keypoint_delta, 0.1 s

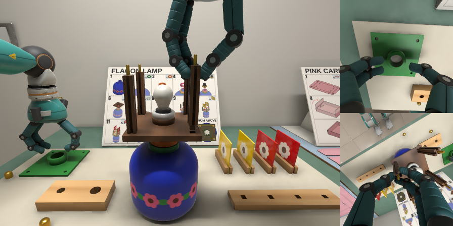R 40 7 241, -8 100 0, -91 -7 41, 1, tips 0 -10 146, 12 14 147, -12 3 144. L -313 233 400, 0 100 0, 100 0 0, 48, tips 0 34 130, 12 -32 131, -12 -32 131. Base. Head 0 17. Camera 282, 0 30 96, 100 0 0

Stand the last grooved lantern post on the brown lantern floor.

R500508500496500502504500498t500506498i500489496m500500500 L500500500505500500496500500t500500500i500500500m500500500 B500500500
